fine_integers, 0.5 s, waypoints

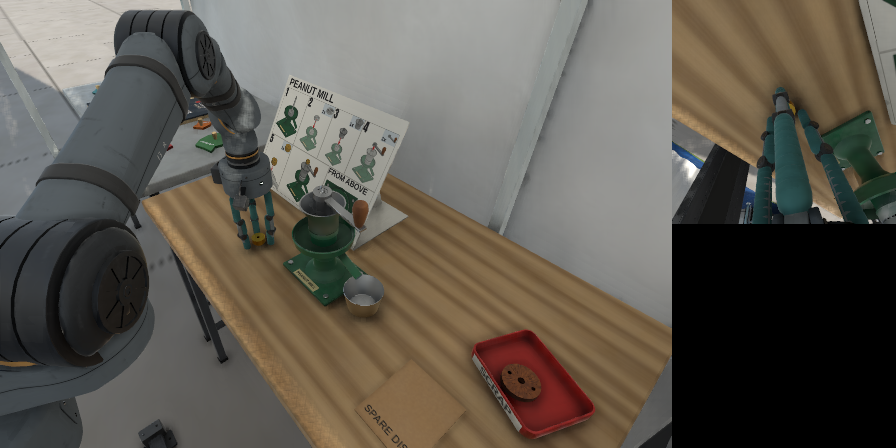R 520 276 18, 0 0 -100, 99 11 0, 46. Base. Camera 252 -338 573, 49 60 -63, 77 -64 -1
52018,27579,1784,-20954,-23365,-26,4634,0,0,0

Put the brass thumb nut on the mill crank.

52065,27603,1767,-20952,-23367,-73,2331,2,4,0
